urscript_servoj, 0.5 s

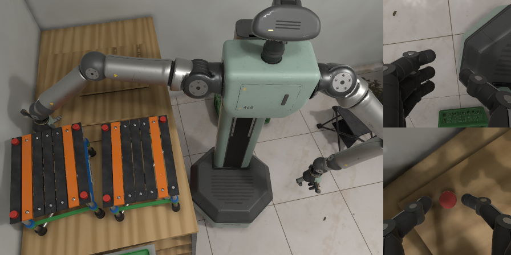R joints 15 103 -91 57 -21 22 -87, 55 -942 877, -12 -36 -93, -95 31 0, 37, tips 0 -28 145, 23 102 129, 0 26 147, -23 100 131. L joints 40 55 -132 95 -4 -31 -155, 154 354 535, 0 0 -100, 0 -100 0, 30, tips 0 25 145, 23 -23 146, 0 -23 146, -23 -23 146. Torso joints 756. Base. Camera 769 -253 2050, -54 -1 -84, -1 100 0
servoj([0.2662, 1.7965, -1.5913, 0.9896, -0.3749, 0.3900, -1.5251]) # right
rq_move(181) # right
set_thumb([0.000, -0.028, 0.145]) # right
set_index([0.023, 0.102, 0.129]) # right
set_middle([0.000, 0.026, 0.147]) # right
set_ring([-0.023, 0.100, 0.131]) # right
servoj([0.7058, 0.9572, -2.2968, 1.6530, -0.0778, -0.5357, -2.7078]) # left
rq_move(194) # left
set_thumb([0.000, 0.025, 0.145]) # left
set_index([0.023, -0.023, 0.146]) # left
set_middle([0.000, -0.023, 0.146]) # left
set_ring([-0.023, -0.023, 0.146]) # left
set_torso([0.756])
set_base([0.000, 0.000, 0.0000])

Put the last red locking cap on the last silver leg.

servoj([0.2671, 1.7741, -1.6057, 0.9769, -0.3579, 0.3805, -1.5124]) # right
rq_move(188) # right
set_thumb([0.000, -0.026, 0.145]) # right
set_index([0.023, 0.103, 0.129]) # right
set_middle([0.000, 0.025, 0.147]) # right
set_ring([-0.023, 0.100, 0.132]) # right
servoj([0.7054, 0.9571, -2.2970, 1.6517, -0.0771, -0.5345, -2.7080]) # left
set_thumb([0.000, 0.024, 0.144]) # left
set_base([0.000, 0.000, 0.0002])
